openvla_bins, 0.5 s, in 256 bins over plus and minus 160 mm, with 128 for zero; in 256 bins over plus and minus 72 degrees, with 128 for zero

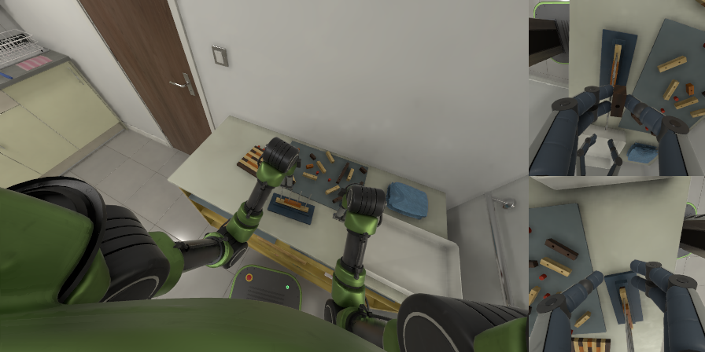R 295 133 683, 0 54 84, -46 75 -49, 34, tips 0 -26 146, 12 25 147, -12 25 147. L 96 22 679, 14 60 79, 30 -79 54, 12, tips 0 16 145, 12 -12 147, -12 -13 146. Base. Camera 801, 0 -54 -84

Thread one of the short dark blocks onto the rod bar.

128 128 128 128 128 128 70 128 128 128 128 128 128 128 128 128 120 132 129 128 129 128 0 128 128 128 128 128 128 128 128 128 128 128 128
